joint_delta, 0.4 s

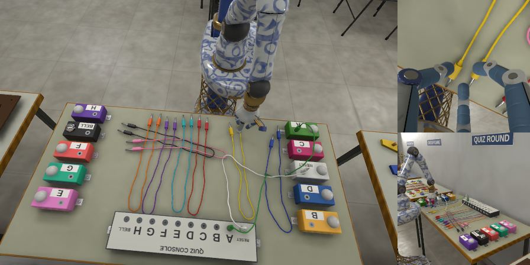R joints -14 24 -1 135 1 22 98, 371 71 65, -1 0 -100, 7 -100 0, 30, tips 0 -24 147, 20 11 147, -20 11 147. Torso joints 530. Base. Camera 858 -105 844, -49 -1 -87, -7 100 3

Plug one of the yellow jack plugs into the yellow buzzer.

R497537508509513487502501t500500500i500500500m500500500 B500500500
